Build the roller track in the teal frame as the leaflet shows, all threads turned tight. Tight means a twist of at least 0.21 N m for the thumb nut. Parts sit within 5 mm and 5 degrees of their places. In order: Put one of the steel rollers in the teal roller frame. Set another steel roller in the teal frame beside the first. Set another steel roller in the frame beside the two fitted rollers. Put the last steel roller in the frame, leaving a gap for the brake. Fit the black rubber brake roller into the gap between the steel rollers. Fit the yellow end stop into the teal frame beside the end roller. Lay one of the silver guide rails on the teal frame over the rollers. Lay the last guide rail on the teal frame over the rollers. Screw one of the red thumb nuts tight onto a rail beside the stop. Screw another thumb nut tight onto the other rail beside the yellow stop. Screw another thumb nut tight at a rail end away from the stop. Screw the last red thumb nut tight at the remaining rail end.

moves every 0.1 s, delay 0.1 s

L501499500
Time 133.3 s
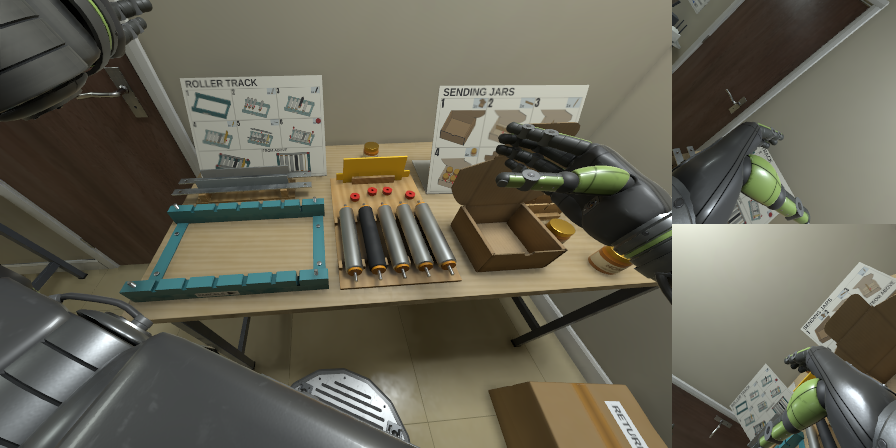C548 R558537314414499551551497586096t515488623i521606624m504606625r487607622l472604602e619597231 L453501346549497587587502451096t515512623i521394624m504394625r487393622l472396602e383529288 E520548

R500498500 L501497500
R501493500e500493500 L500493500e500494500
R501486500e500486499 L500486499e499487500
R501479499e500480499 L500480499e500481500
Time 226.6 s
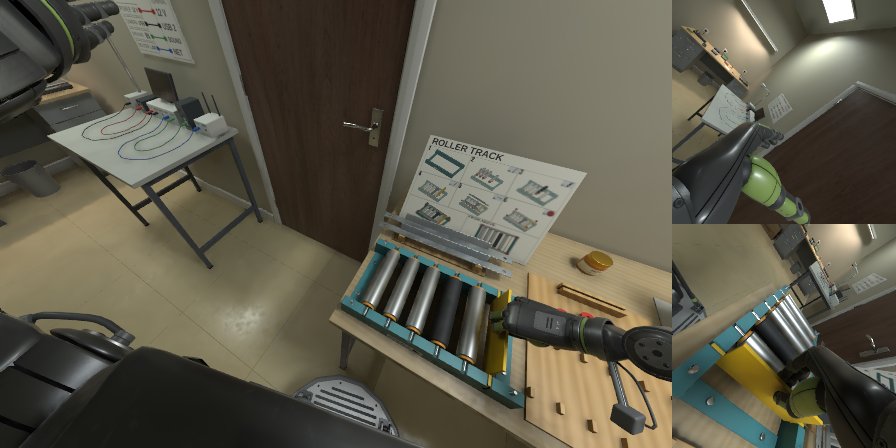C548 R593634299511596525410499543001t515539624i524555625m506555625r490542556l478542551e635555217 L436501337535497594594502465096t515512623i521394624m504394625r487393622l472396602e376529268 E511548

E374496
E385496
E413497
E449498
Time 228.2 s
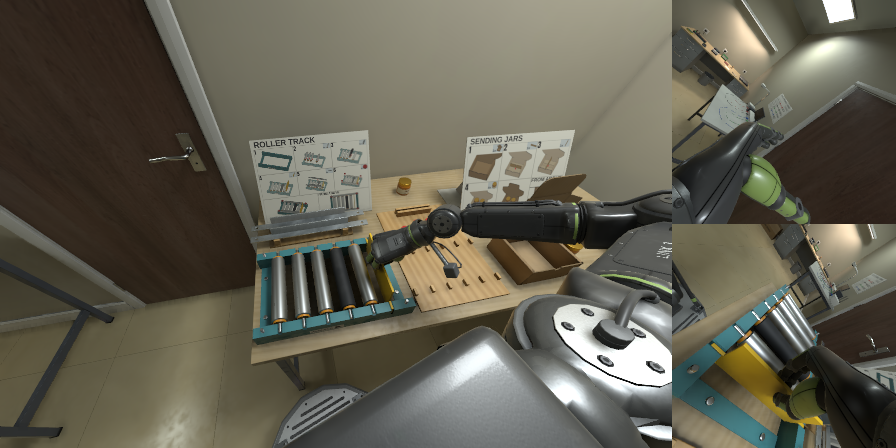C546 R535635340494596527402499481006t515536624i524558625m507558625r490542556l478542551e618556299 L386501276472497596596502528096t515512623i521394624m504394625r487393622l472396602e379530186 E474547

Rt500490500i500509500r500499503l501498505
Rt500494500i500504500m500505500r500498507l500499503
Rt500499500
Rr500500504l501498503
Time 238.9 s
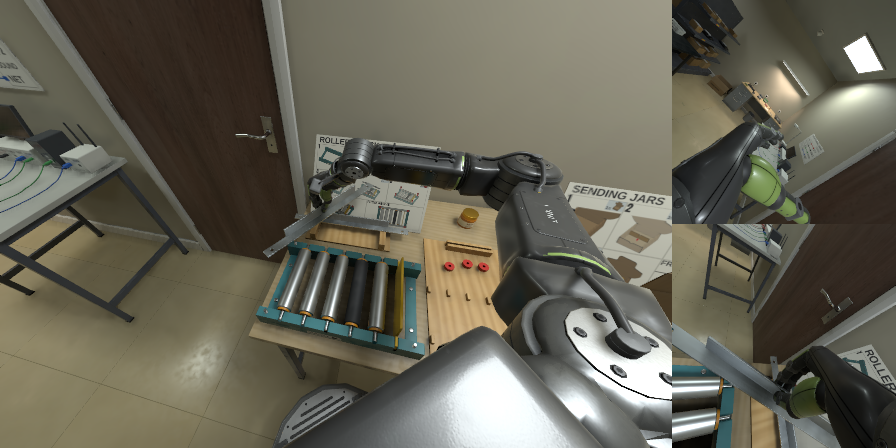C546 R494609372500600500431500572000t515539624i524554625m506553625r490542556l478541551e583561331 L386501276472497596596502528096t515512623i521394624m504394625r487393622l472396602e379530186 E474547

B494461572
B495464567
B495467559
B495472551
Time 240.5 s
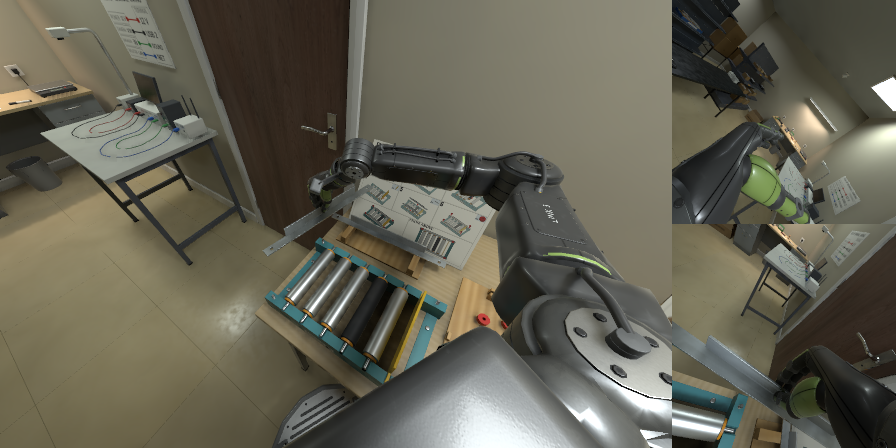C546 R494609372500600500431500572000t515539624i523554625m506553626r490543556l478541551e584560330 L386501276472497596596502528096t515512623i521394624m504394625r487393622l472396602e379530185 E474547

R503499496500496500500
R507500493500491500500
R511501491500487500500
R514502489500484500500
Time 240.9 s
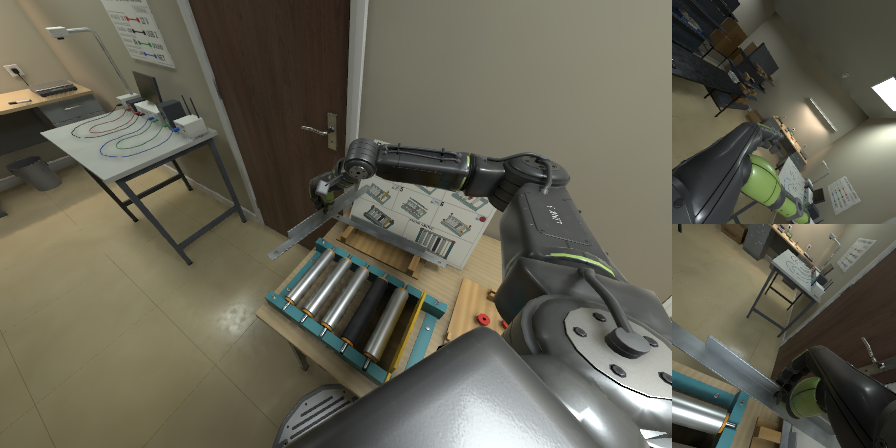C546 R497610370500600500423500564000t515539624i523554625m506553626r490543556l478541551e587560329 L386501276472497596596502528096t515512623i521394624m504394625r487393622l472396602e379530185 E474547

R515502488500482500500
R515502487500481500500
R514503487500481500500
R515503488500481500500
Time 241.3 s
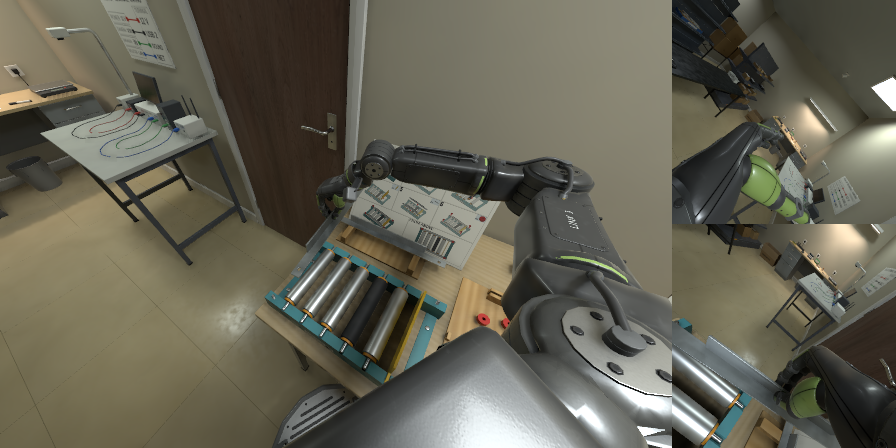C546 R502612365500600500409500540000t515539624i523554625m506553626r490543556l478541551e593561325 L386501276472497596596502528096t515512623i521394624m504394625r487393622l472396602e379530185 E474547

R515502488500481500500
R515502488500481500500
R514503487500481500500
R514503487500480500500
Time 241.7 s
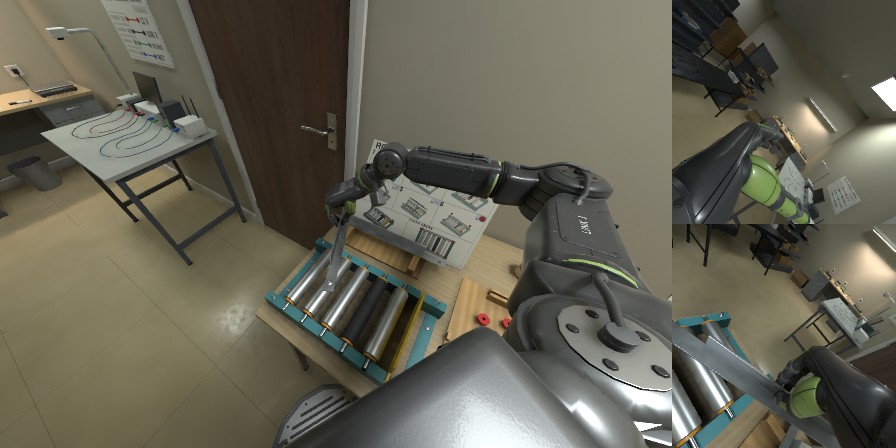C546 R508613359499600500401499513000t515539624i523554625m506553626r490543556l478541551e597561322 L386501276472497596596502528096t515512623i521394624m504394625r487393622l472396602e379530185 E474547

R515503487500480500500
R515502488500481500500
R515502487500481499500
R514502487500481499500t500514495i499494498m500493496
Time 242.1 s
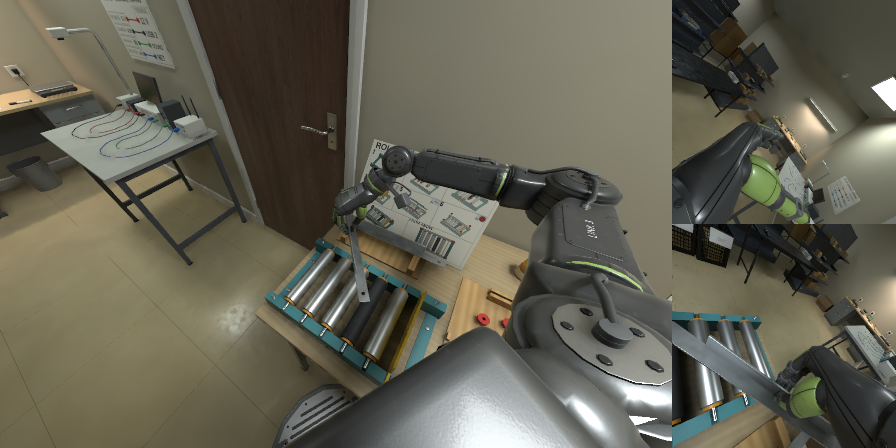C546 R514614354499600500401499484000t515539624i523554625m506553626r490543556l478541551e599562320 L386501276472497596596502528096t515512623i521394624m504394625r487393622l472396602e379530185 E474547

R514502487500481500500
R515503487500481500500
R515503488500481500500e500499500
R514502488500481500500e501496500
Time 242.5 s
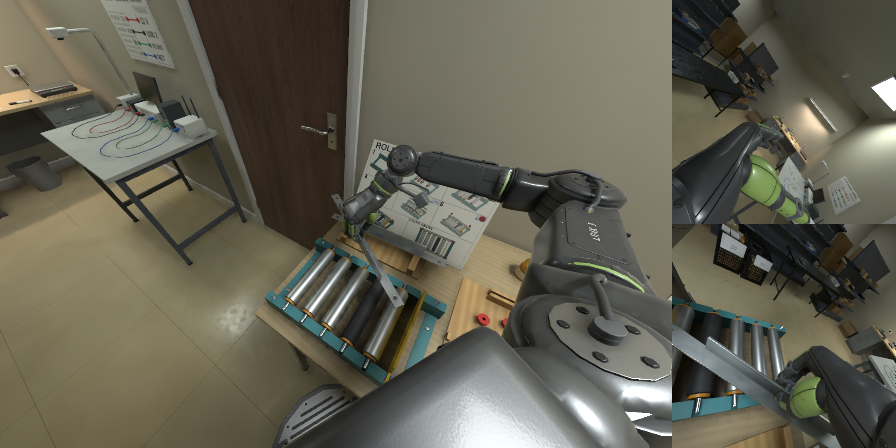C546 R520616349499600500410499457000t514539624i523554625m506553625r490543556l478541551e600563319 L386501276472497596596502528096t515512623i521394624m504394625r487393622l472396602e379530185 E474547

R514502487500481500500e500500500
R514502487500481499500e501502499
R514502487500481499500e500500500
R513502488500482500500
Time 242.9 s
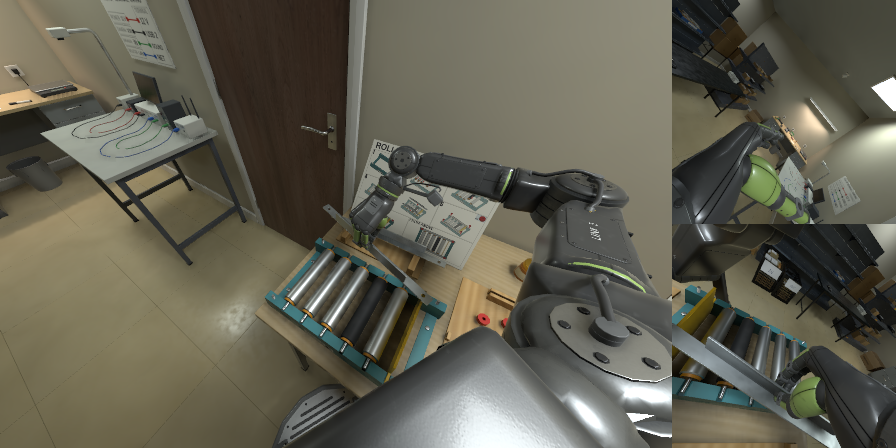C546 R526617344499600500426500433000t514539624i523554625m506553625r490543556l478541551e601562319 L386501276472497596596502528096t515512623i521394624m504394625r487393622l472396602e379530185 E474547

R512502489500484500500
R510501491500487499500
R507500493500491499500
R504500495500494500500
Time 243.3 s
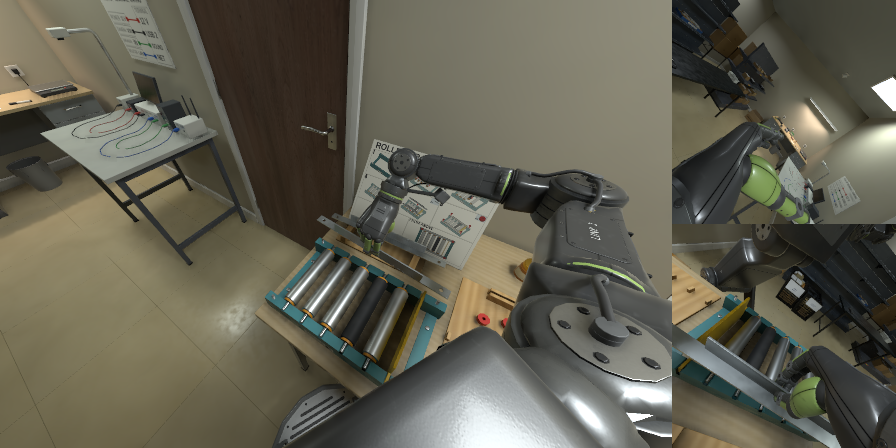C546 R530618340499600500440500420000t514539624i523554625m506553625r490543556l478541551e601563319 L386501276472497596596502528096t515512623i521394624m504394625r487393622l472396602e379530185 E474547

R503500497500496500500
R502499498
hold
hold
hold
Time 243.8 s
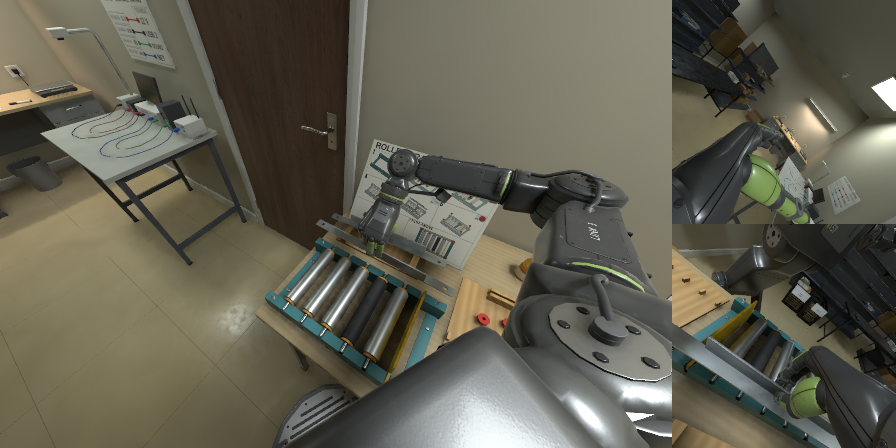C546 R531619339499600500443500418000t514539624i523554625m506553625r490543556l478541551e601563319 L386501276472497596596502528096t515512623i521394624m504394625r487393622l472396602e379530185 E474547

hold
R499499499
hold
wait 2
R502507496498499501500
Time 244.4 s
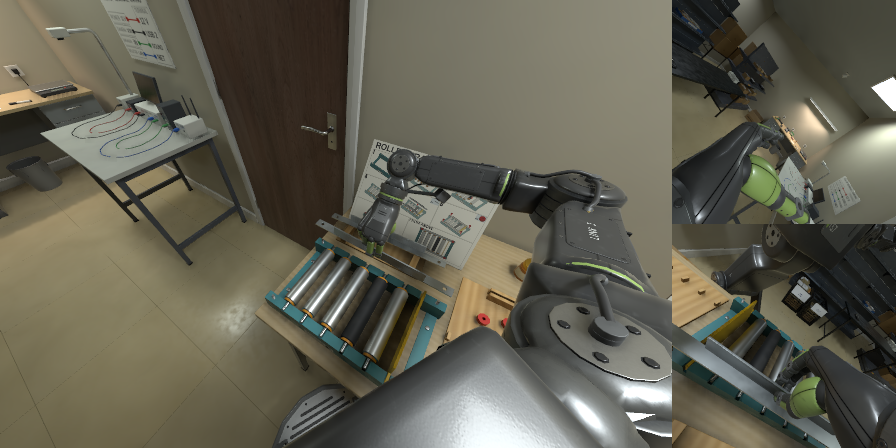C546 R531619339499600500443500418000t514539624i523554625m506553625r490543556l478541551e601563319 L386501276472497596596502528096t515512623i521394624m504394625r487393622l472396602e379530185 E474547

R503516493497497501500
R502520494
R500519497
R499516498
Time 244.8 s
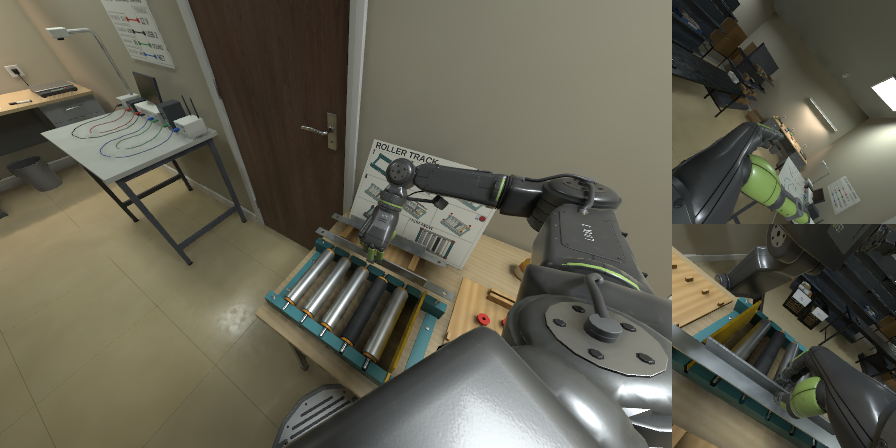C546 R531626338499600497445497416000t514539624i523554625m506553625r490543556l478541551e600566319 L386501276472497596596502528096t515512623i521394624m504394625r487393622l472396602e379530185 E474547

R499512497
R500507497
hold
hold
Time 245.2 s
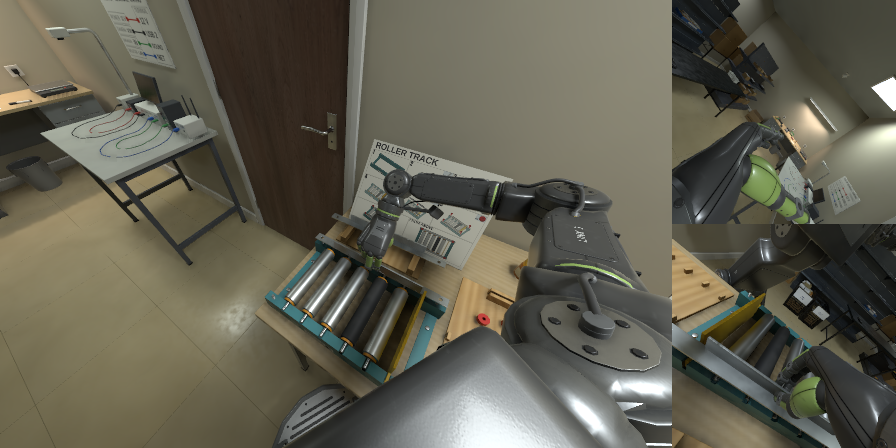C546 R531631337499600497445497416000t514539624i523554625m506553625r490543556l478541551e599567319 L386501276472497596596502528096t515512623i521394624m504394625r487393622l472396602e379530185 E474547

hold
R500501500500500501500
R501503501
R501504501
R500503500
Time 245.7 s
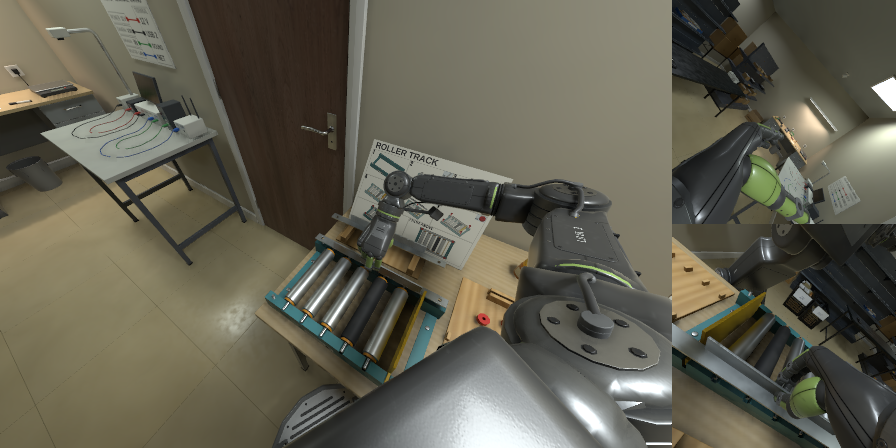C546 R531632337498600497445497416000t514539624i523554625m506553625r490543556l478541551e599567319 L386501276472497596596502528096t515512623i521394624m504394625r487393622l472396602e379530185 E474547

R500502499
R500502499
R501502500
R501501500
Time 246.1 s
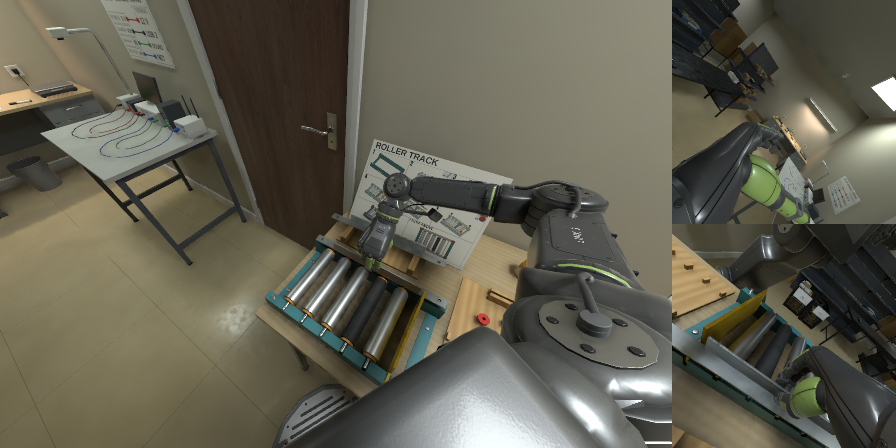C546 R531633338498600497445497416000t514539624i523554625m506553625r490543556l478541551e599568319 L386501276472497596596502528096t515512623i521394624m504394625r487393622l472396602e379530185 E474547

hold
R500500499
hold
hold
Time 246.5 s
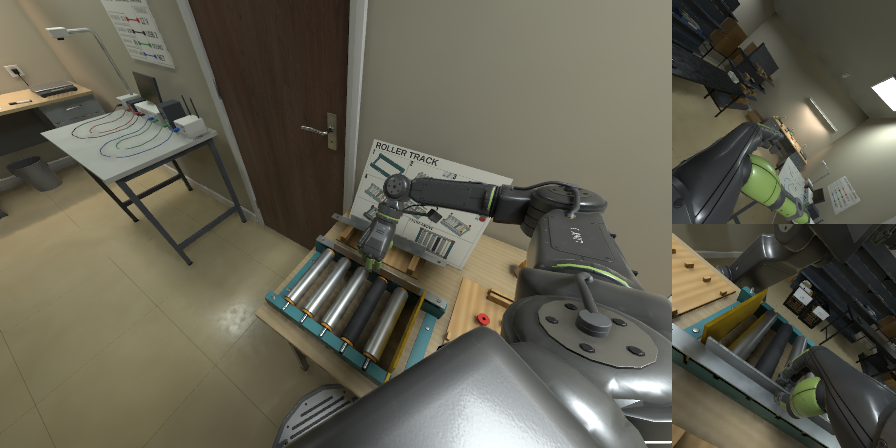C546 R531634338498600497445497416000t514539624i523554625m506553625r490543556l478541551e599568319 L386501276472497596596502528096t515512623i521394624m504394625r487393622l472396602e379530185 E474547

hold
R500501499
R500504499501500499500
R501505499
R501504499
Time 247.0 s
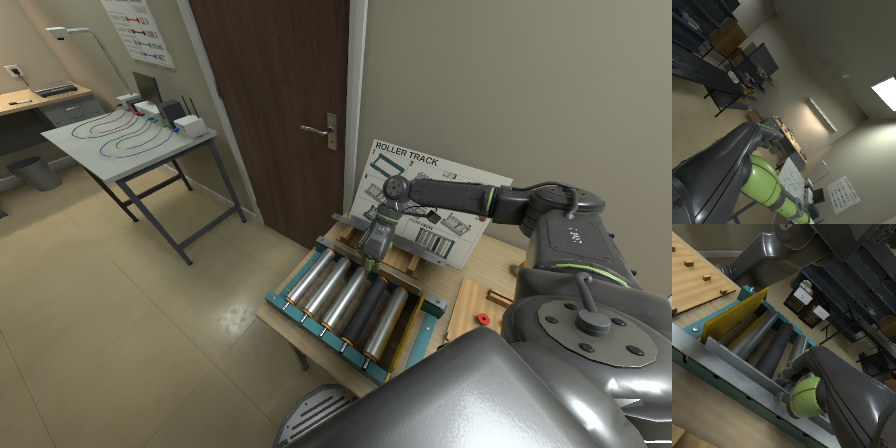C546 R531635338499600498445498416000t514539624i523554625m506553625r490543556l478541551e598569319 L386501276472497596596502528096t515512623i521394624m504394625r487393622l472396602e379530185 E474547

R501503499
hold
hold
Rt501507498i500497499m500497499
Rt500501500i500499500m500499500
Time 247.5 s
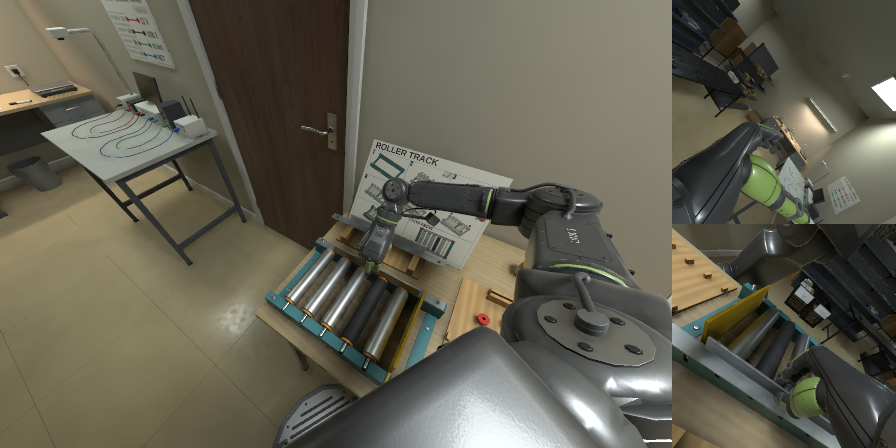C546 R531636338499600498445498416000t514539624i523554625m506553625r490543556l478541551e598569319 L386501276472497596596502528096t515512623i521394624m504394625r487393622l472396602e379530186 E474547

Rt500498500i500502500m500502500
Rt500496500i500504500m500504500
Rt500490500i500512501m500512500r500499502l500499502
Rt500488500i500512500m500513500r500497503l501497503
Rt500492500m500509500r500498506l500498505
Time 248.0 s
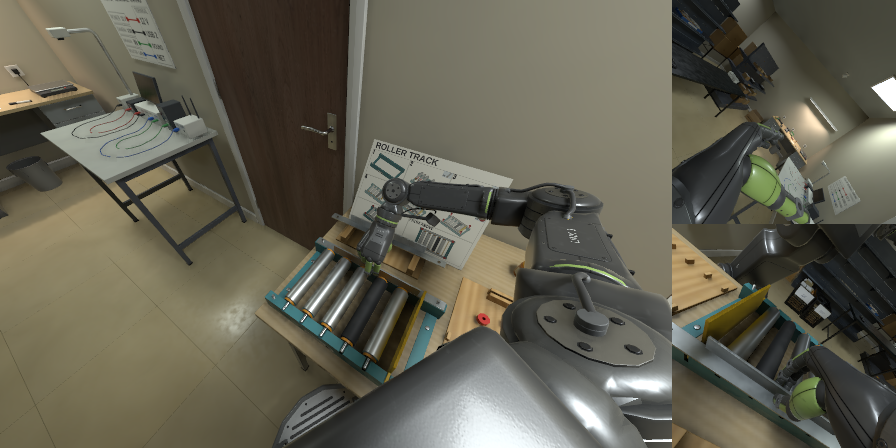C546 R531637338499600498445498416015t514532625i524562626m506561626r490542557l478541552e598569319 L386501276472497596596502528096t515512623i521394624m504394625r487393622l472396602e379530185 E474547

Rr500499504l500499503
Rl500500502
Rr500500502l501500502
R500495499
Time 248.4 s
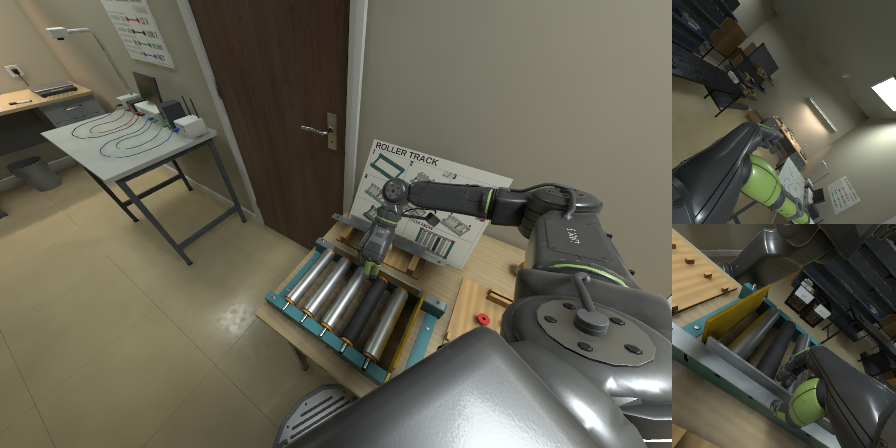C546 R531637338499600498445498416026t515526624i523568625m506567626r490540562l478539556e598569319 L386501276472497596596502528096t515512623i521394624m504394625r487393622l472396602e379530186 E474547

R500487499r500500502
R500477500500501500500r500500502l500500502
R501470501500502500500r500500502e505487499
R502473503500507500500r500500502
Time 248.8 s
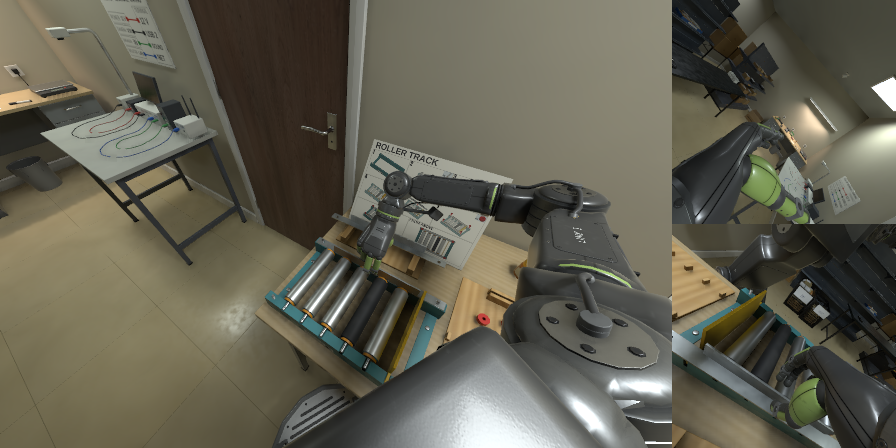C546 R531628338499600498444498417026t515526624i523568625m506567626r490540564l479539558e600566319 L386501276472497596596502528096t515512623i521394624m504394625r487393622l472396602e379530185 E474547

R503486505500514500500r500500502l500500501
R503496506500518500500
R504500507500519500500
R503500507500519500500
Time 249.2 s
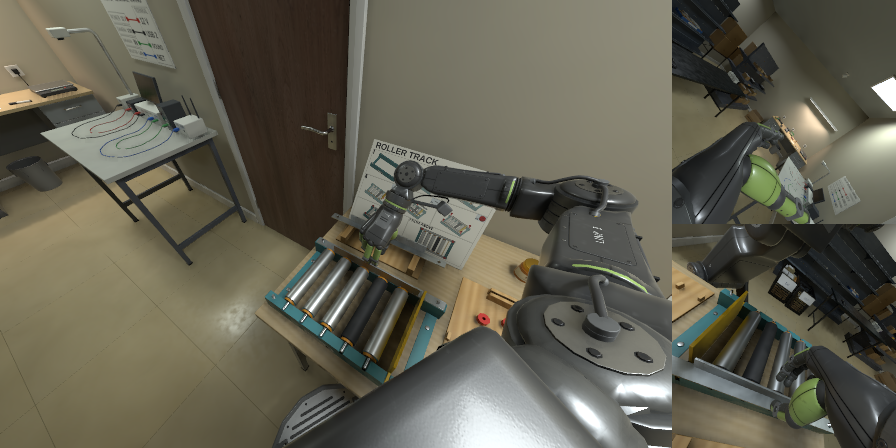C546 R532625341499600498426498433026t515526624i523568625m506567626r490540566l478539559e604563315 L386501276472497596596502528096t515512623i521394624m504394625r487393622l472396602e379530186 E474547

R503499507500519500500
R503499507500519500500
R503500507501519500500
R504500507501518500500
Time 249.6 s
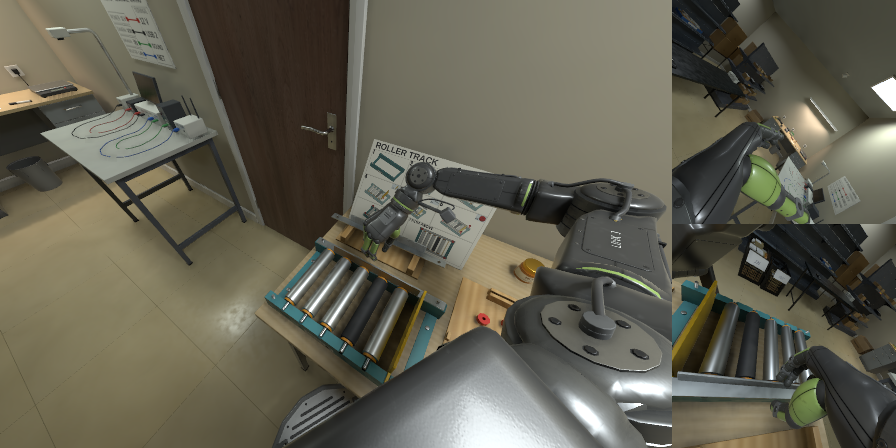C546 R534625344499600499410498457026t514526624i523568625m506567626r490540566l478539559e609562311 L386501276472497596596502528096t515512623i521394624m504394625r487393622l472396602e379530186 E474547

R504499507500518501500
R503499507500519500500
R503499507500519500500
R503499507501519500500
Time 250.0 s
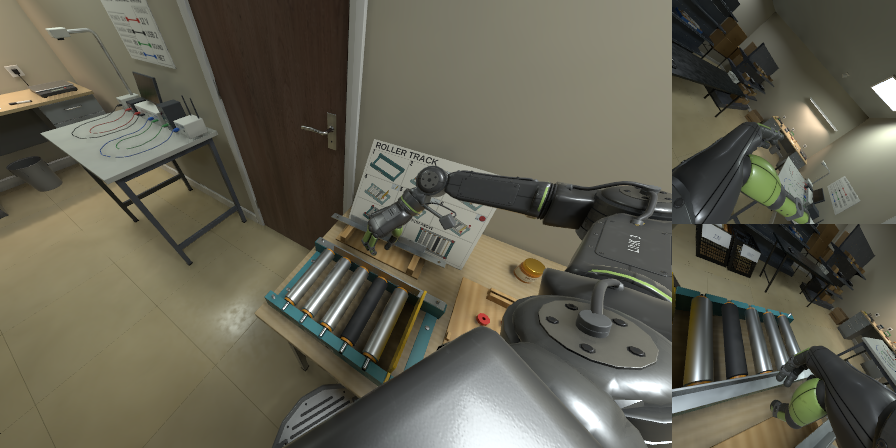C546 R535625348498600499401498483026t515526624i523568625m506567626r490540566l478539559e612560307 L386501276472497596596502528096t515512623i521394624m504394625r487393622l472396602e379530186 E474547

R504500507501519500500
R503500506500518500500
R503499507500519500500
R502499507500519500500
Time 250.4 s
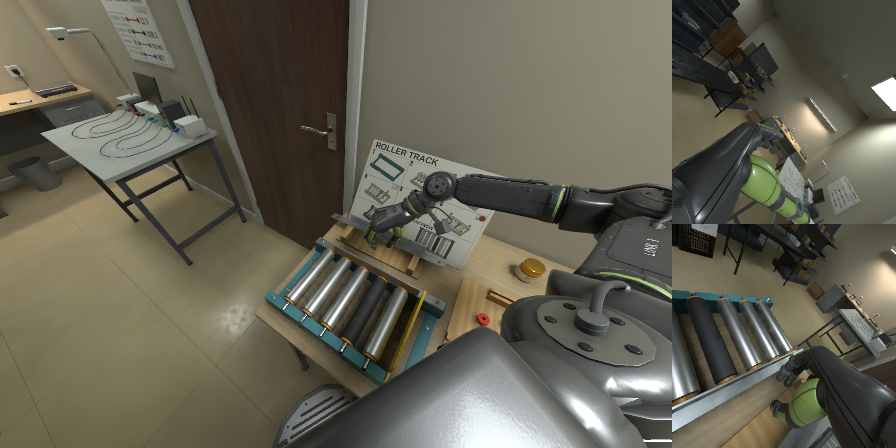C546 R537625351499600500401499512026t514526624i523568625m506567626r490540566l478539559e615558304 L386501276472497596596502528096t515512623i521394624m504394625r487393622l472396602e379530186 E474547

R503499507500519500500
R503499507500518500500
R503499507500519500500
R503499507500519500500
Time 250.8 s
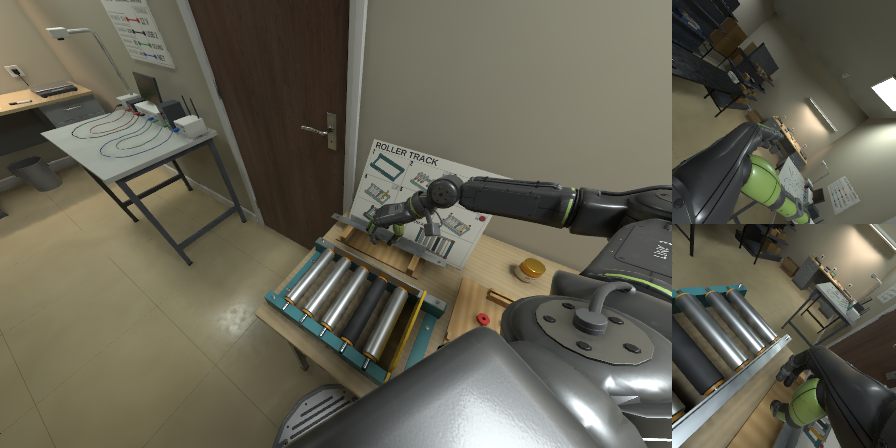C546 R538625354499600500408499539026t515526624i523568625m506567626r490540566l478539559e616557301 L386501276472497596596502528096t515512623i521394624m504394625r487393622l472396602e379530186 E474547

R502499507500519500500
R502500507500519500500
R503500507500519500500
R503499507500519500500
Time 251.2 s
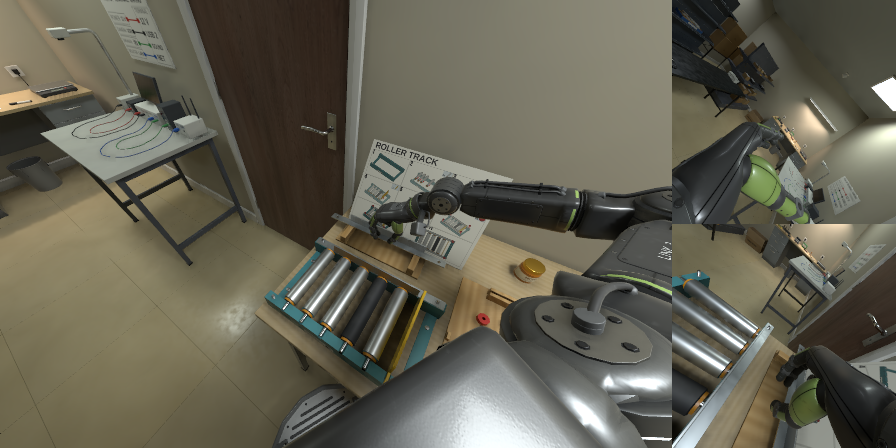C546 R539626358499600500422499563026t515526624i523568625m506567626r490540566l478539559e617556300 L386501276472497596596502528096t515512623i521394624m504394625r487393622l472396602e379530186 E474547

R503499507500519500500
R502499507500519500500
R503500508500519500500
R503500508500519500500
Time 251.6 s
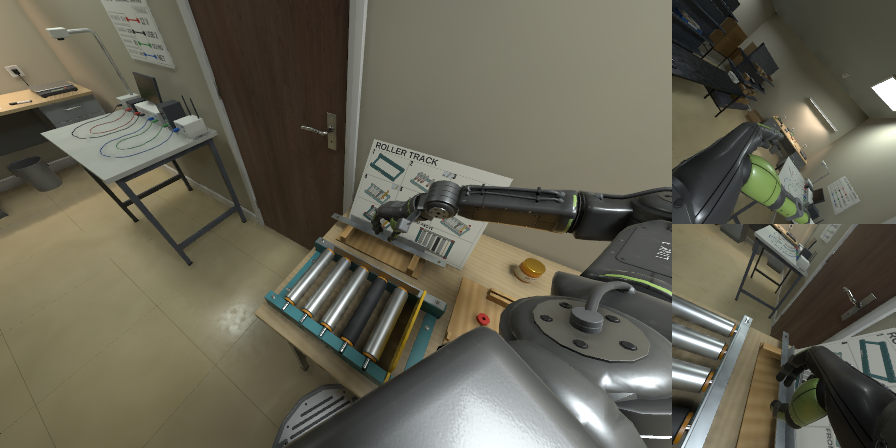C546 R541626361499600501443499582026t514526624i523568625m506567626r490540566l478539559e616557301 L386501276472497596596502528096t515512623i521394624m504394625r487393622l472396602e379530186 E474547

R503500507500519500500
R503499507500519500500
R503499507500519500500
R502500508500519500500e492503511
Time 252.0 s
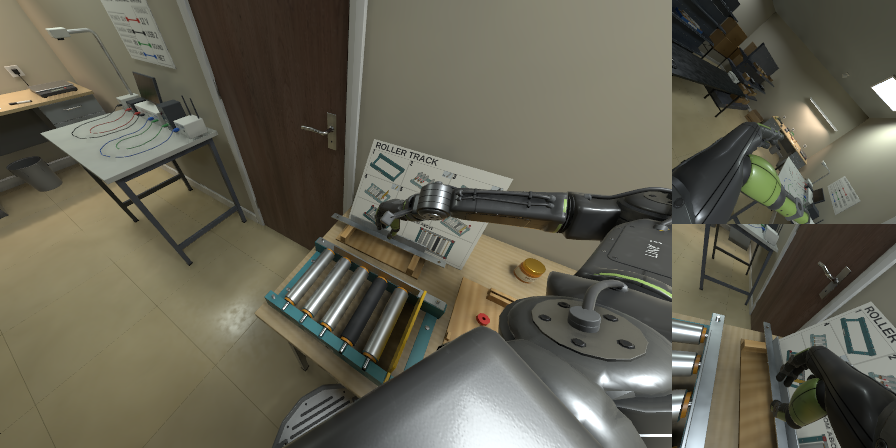C546 R542626365499600501469499595026t514526624i523568625m506567626r490540566l478539559e614559304 L386501276472497596596502528096t515512623i521394624m504394625r487393622l472396602e379530186 E474547

R503500508500519500500
R503499508500519499500
R503500507499519499500
R503499508500519500500
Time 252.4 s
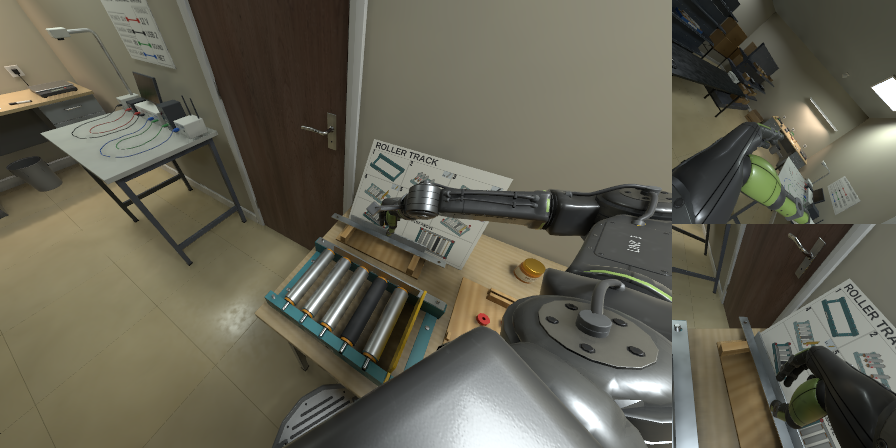C546 R544626368500600501497499600026t514526624i523568625m506567626r490540566l478539559e611561309 L386501276472497596596502528096t515512623i521394624m504394625r487393622l472396602e379530186 E474547

R503499508500519500500
R503500507500519500500
R503500507500519500500
R503499507500518500500
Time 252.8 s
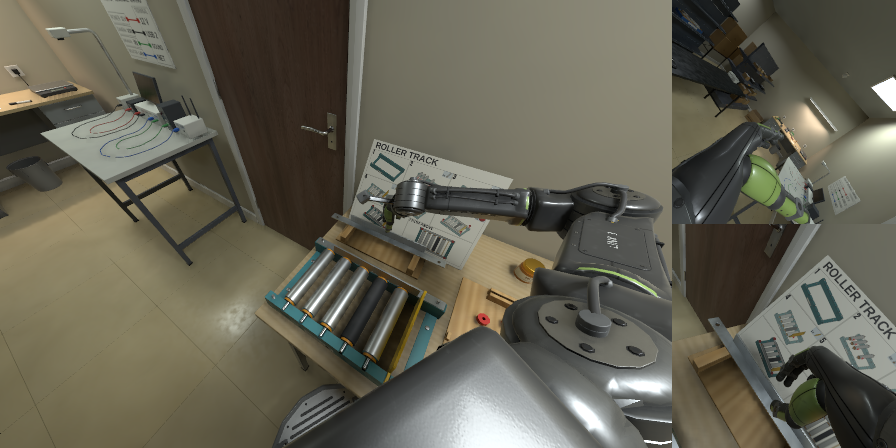C546 R545627372500600501525500597026t514526624i523568625m506567626r490540566l478539559e606564313 L386501276472497596596502528096t515512623i521394624m504394625r487393622l472396602e379530186 E474547

R503499507500518500500
R503499507500516499500
R503500506500514499500
R502500504500511500500
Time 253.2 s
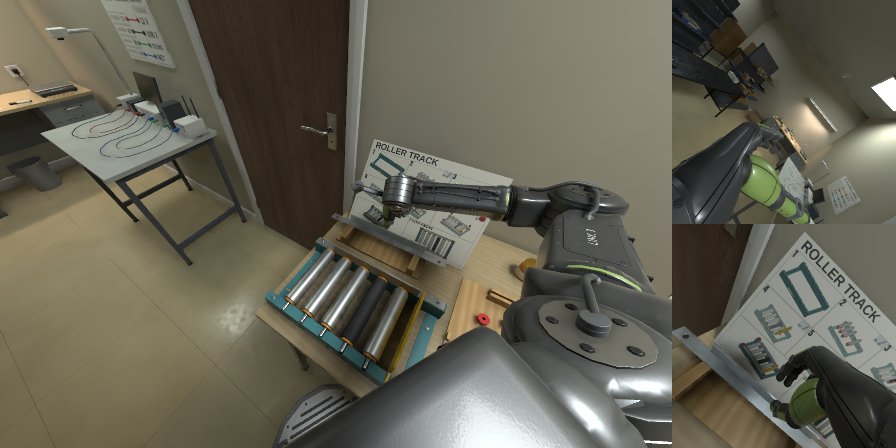C546 R546627375500600500548500588026t514526624i523568625m506567626r490540566l478539559e601566317 L386501276472497596596502528096t515512623i521394624m504394625r487393622l472396602e379530185 E474547

R502499502500508500500e494500505
R501499501500505500500
hold
hold
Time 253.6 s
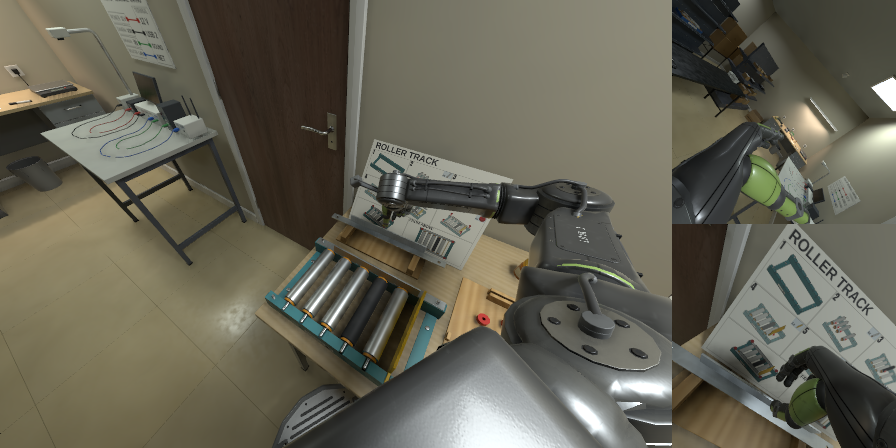C546 R547627376500600500555500584026t514526624i523568625m506567626r490540566l478539559e600567319 L386501276472497596596502528096t515512623i521394624m504394625r487393622l472396602e379530185 E474547

R501499499
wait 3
R499510499500501500500
R498521499
R498525498
